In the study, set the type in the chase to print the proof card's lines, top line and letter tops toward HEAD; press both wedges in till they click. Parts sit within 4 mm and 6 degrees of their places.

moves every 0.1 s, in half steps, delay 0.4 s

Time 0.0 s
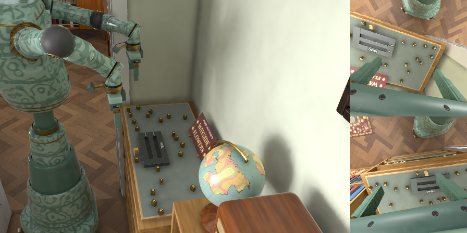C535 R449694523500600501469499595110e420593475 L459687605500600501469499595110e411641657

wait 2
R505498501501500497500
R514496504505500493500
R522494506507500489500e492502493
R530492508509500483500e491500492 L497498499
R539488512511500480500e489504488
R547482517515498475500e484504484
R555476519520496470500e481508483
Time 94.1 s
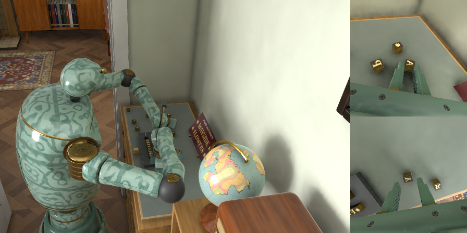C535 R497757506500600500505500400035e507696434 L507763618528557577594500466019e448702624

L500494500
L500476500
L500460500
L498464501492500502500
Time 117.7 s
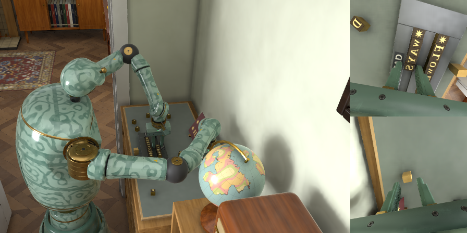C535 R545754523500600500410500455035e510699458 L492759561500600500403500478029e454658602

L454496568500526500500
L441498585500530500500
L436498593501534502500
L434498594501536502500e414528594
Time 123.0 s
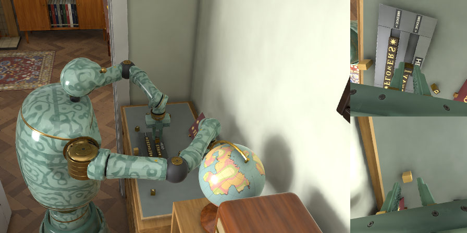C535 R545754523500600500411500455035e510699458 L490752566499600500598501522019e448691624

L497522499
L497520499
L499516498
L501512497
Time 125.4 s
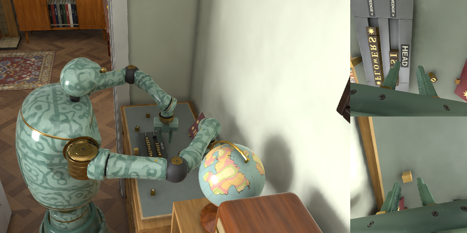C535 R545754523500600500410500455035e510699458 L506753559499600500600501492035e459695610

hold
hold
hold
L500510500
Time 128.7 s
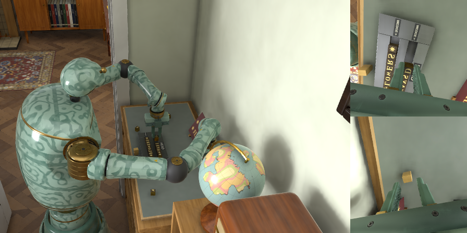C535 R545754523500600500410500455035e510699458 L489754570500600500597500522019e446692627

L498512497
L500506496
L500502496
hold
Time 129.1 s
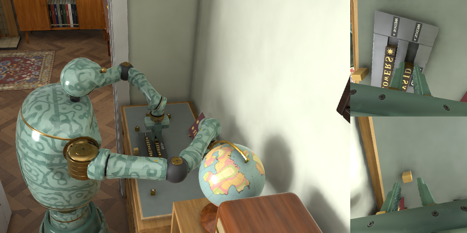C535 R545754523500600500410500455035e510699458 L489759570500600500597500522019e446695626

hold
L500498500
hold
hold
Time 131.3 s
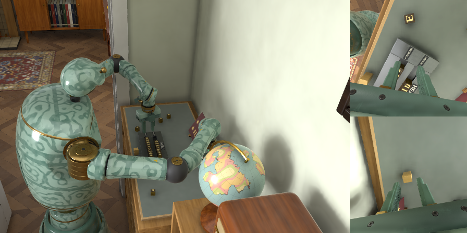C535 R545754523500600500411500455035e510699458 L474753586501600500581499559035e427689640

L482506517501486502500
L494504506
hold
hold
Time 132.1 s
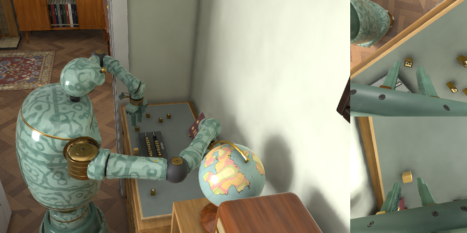C535 R545754523500600500410500455035e510699458 L462755599499600500557500582035e410690647

L500520500
L498512501499500498473
L497504499
hold
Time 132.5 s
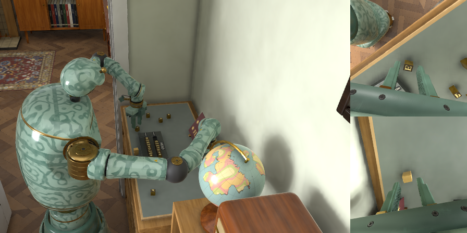C535 R545754523500600500411500455035e510699458 L462761599499600500557501582035e410692647

hold
L500498500
L500480500
L501460497500502500500
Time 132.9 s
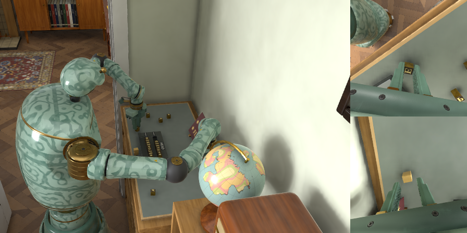C535 R545754523500600500410500455035e510699458 L462762599500600499557500582019e410693647

L511450487500512500500
L528454472501524502500
L557468446503544501500
L580482423500564500500
L590492413499574498500
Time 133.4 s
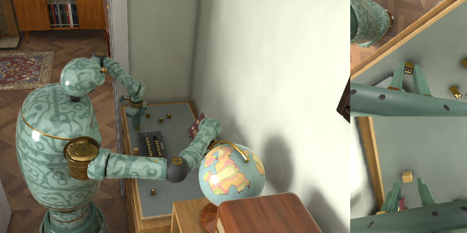C535 R545754523500600500411500455035e510699458 L462757599500600499558500581019e410690647

L589498414499572498500
L566504434499554498500
L540508458499534498500
L519504482498516497500
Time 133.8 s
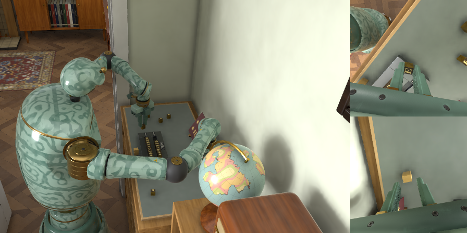C535 R545754523500600500410500455035e510699458 L476751586499600500584501555019e431688638

L504502495499506498500
hold
hold
L499510498
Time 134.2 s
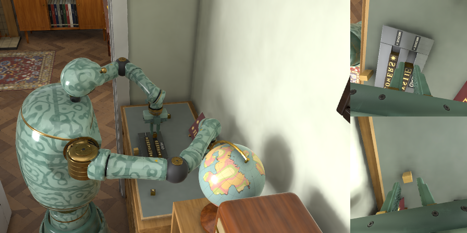C535 R545754523500600500410500455035e510699458 L488752574499600500597501523019e443691629

L499520498
L499524498
L499522498
L499518498
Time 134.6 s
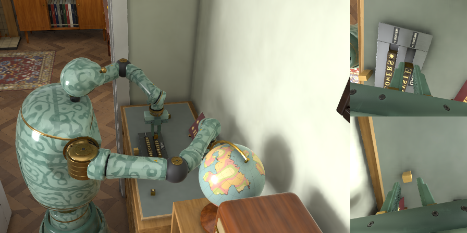C535 R545754523500600500410500455035e510699458 L488753574500600500598500522019e443692629

L498516497
L500512496
L500506496
hold
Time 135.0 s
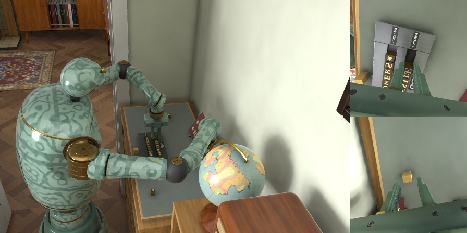C535 R545754523500600500410500455035e510699458 L488758574500600500598500522019e443695629

L499502498
hold
hold
L500498500
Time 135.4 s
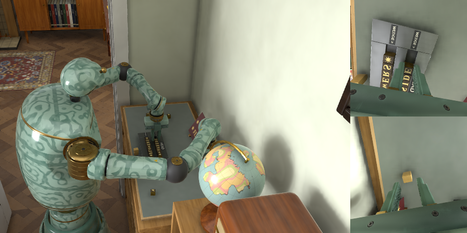C535 R545754523500600500410500455035e510699458 L489760573500600500598500522019e444696629

hold
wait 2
L497500499500500500510
hold
hold
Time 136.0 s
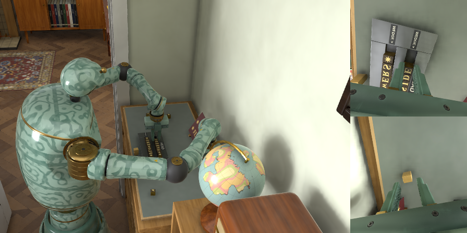C535 R545754523500600500410500455035e510699458 L489760573500600500598500522019e444696629

L500486500
L500470500
L501464506
L504470519500498500506
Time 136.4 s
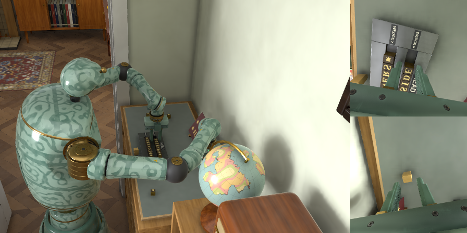C535 R545754523500600500410500455035e510699458 L489760573499600500598501522029e443696629

L510484545
L515494570500496500500
L520498590500494500500
L524498602500492500500
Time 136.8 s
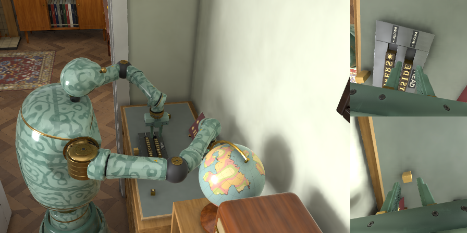C535 R545754523500600500410500455035e510699458 L489754575500600500597500523035e443692629

L526500608502492499500
L527500609502492499500
L527500609502492499500
L526498608500492500500
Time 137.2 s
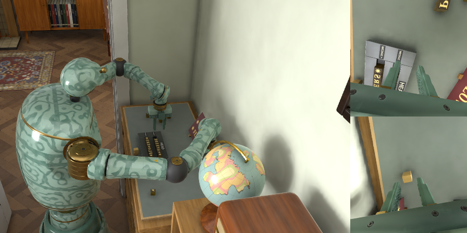C535 R545754523500600500410500455035e510699458 L493753593499600499596501526035e435693635

L525502603502492499500
L524506593501494497500
L517508569502496499500
L512510544502496499500
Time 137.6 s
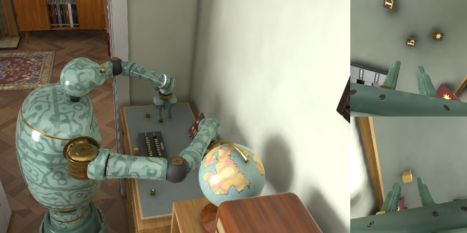C535 R545754523500600500410500455035e510699458 L499753616499600499595501532035e431695638

L508506521
hold
hold
L499510498
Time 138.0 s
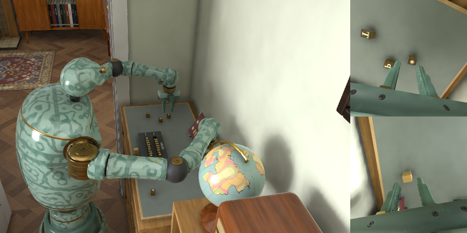C535 R545754523500600500410500455035e510699458 L502755631499600500593501536035e431696638

L499522498
L499530498500502500500
L500528500
L500520500
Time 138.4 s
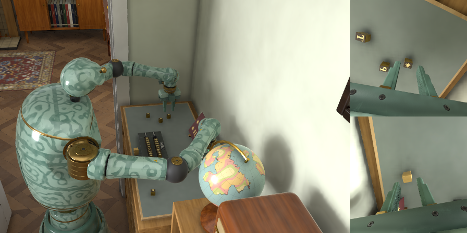C535 R545754523500600500410500455035e510699458 L503756632500600500593500536035e431697638

L499510498500500500473
L499504498
hold
hold
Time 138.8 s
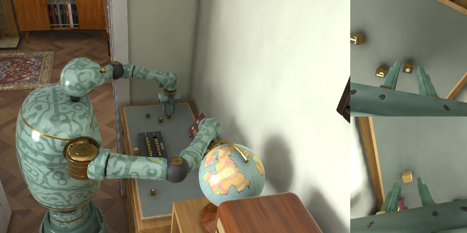C535 R545754523500600500410500455035e510699458 L503762632500600500594500535035e431700637

L499498498
L499480498
L498458497
L495448487
L489452469500502500500
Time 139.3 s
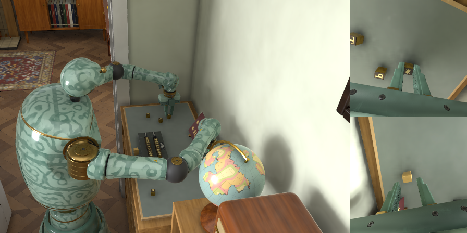C535 R545754523500600500410500455035e510699458 L503762632500600500594500535019e431700637

L482468441500504500500
L474482416500506500500
L467492392498508501500
L462496379498510501500
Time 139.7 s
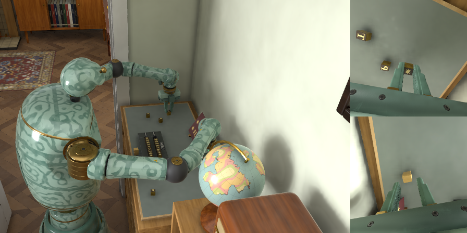C535 R545754523500600500410500455035e510699458 L502753629500600500594500535019e430696638

L462498374499510503500e521486488
L462500374499510503500e532484479
L464500382498508501500
L469500398498508501500
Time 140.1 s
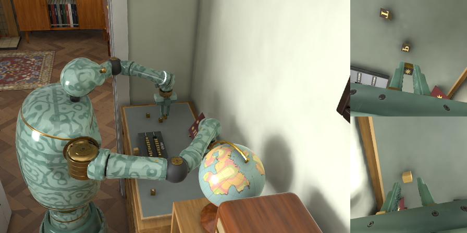C535 R545754523500600500410500455035e510699458 L496751608501600500596499530019e430694638

L477504425
L486508452498504501500
L494506478
L496502493
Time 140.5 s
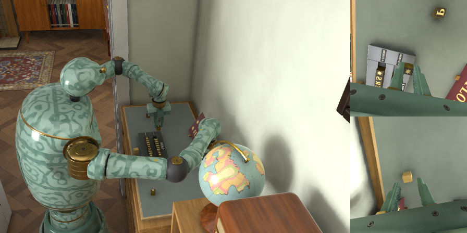C535 R545754523500600500410500455035e510698459 L489751585500600501597500524019e437691634

hold
hold
L500508500
L501518497
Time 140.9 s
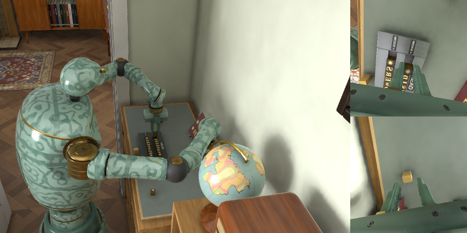C535 R545754523500600500411500455035e510698458 L487753578499600500598501522019e440692632

L501524497
L499522498
L499520498
L498514497
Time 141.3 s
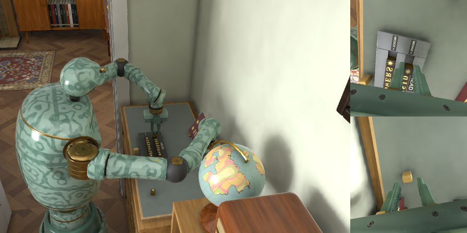C535 R545754523500600500410500455035e510698458 L487755578499600500598501522019e440693632

L498510497
L500506496
hold
L499500498
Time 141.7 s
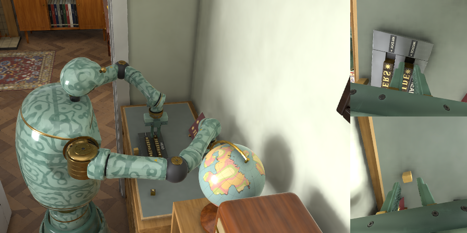C535 R545754523500600500410500455035e510698458 L488759578499600500598501522019e440696631

hold
hold
L499500498500498500510
hold
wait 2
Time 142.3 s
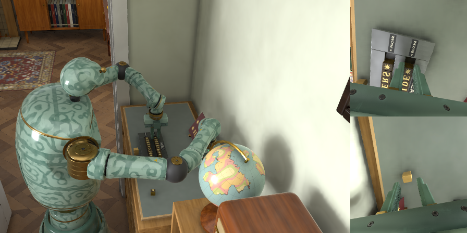C535 R545754523500600500410500455035e510698458 L488760577500600500598501522019e441696631

L498488501
L498472501
L492462493
L483464482500498500500
L465474460500492500500
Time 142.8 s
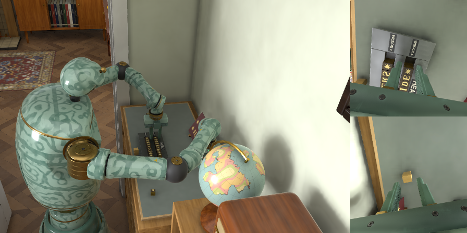C535 R545754523500600500410500455035e510698458 L488760577499600500597501523029e441696631

L443486434500486500500
L427496418500482500500
L422500413500480500500
L432500426501482502500
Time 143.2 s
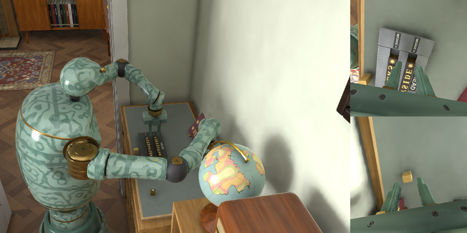C535 R545754523500600500410500455035e510698458 L484753573500600500597500525029e441691631

L452500445501488502500
L473498469498494501500
hold
hold
